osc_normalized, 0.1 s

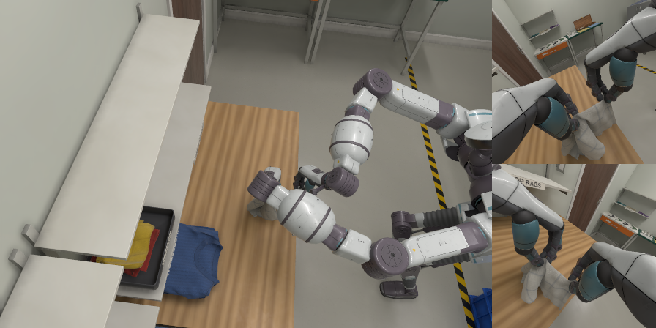R 782 86 961, 18 6 -98, 41 -91 2, 0, tips 22 55 151, 30 72 154, 6 68 152. L 883 108 963, -17 -2 -98, -1 100 -1, 0, tips 22 -52 151, 31 -71 154, 6 -71 153. Base. Camera 999 883 2194, 1 -59 -81, -99 -10 7

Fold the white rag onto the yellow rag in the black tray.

[0.012, -0.054, -0.046, -0.004, 0.000, -0.001, 1.00, 0.000, 0.000, 0.000, 0.000, 0.000, 0.000, 0.000, 0.000, 0.000, 0.011, -0.054, -0.043, 0.000, 0.000, 0.000, 1.00, 0.000, 0.000, 0.000, 0.000, 0.000, 0.000, 0.000, 0.000, 0.000, 0.000, 0.000, 0.000]
